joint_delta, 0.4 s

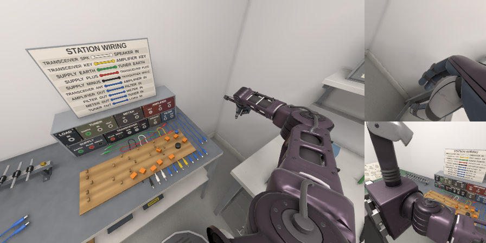R joints 75 75 -83 68 53 -69 77, 465 -606 986, 0 0 -100, 26 -96 0, 31, tips 13 17 105, 20 61 105, 6 61 106, -8 34 56, -17 33 50. Torso joints 720. Base. Head -28 42. Camera 124 -43 1448, 65 -35 -67, -47 -88 0

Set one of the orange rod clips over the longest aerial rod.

R502500500508496493505500t500500500i499500500m500500500r500500500l500500500 B502509501 E501500
